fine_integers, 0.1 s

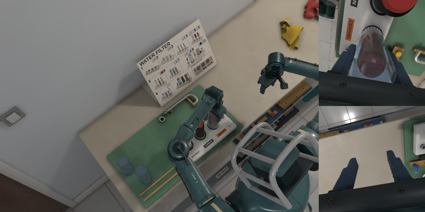R 361 -360 1063, 0 0 -100, 0 100 0, 54. L 452 -110 970, 0 0 -100, 100 6 0, 58. Base. Camera -39 374 2393, 44 -20 -88, -62 -78 -13
36096,-36021,106259,-26,31370,-16,5427,45162,-11006,96982,-21534,-22860,-48,5764,0,0,0

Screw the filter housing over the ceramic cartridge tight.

36080,-35979,106248,-27,31373,-30,5427,45151,-10858,96882,-26288,-17209,85,4782,-7,19,1
